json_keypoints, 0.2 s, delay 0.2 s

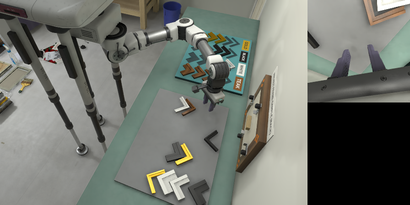R 731 -47 71, 0 1 -100, -71 71 0, 38. Base. Camera 721 -730 896, -22 58 -79, 93 36 0
{"arm": {"points": [731.1, -47.5, 190.5, 751.8, -67.3, 70.4, 710.8, -26.3, 70.6]}, "base": [0.0, 0.0, 0.000]}

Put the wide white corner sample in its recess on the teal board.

{"arm": {"points": [728.5, -155.5, 190.1, 749.0, -175.6, 70.1, 708.1, -134.5, 70.2]}}
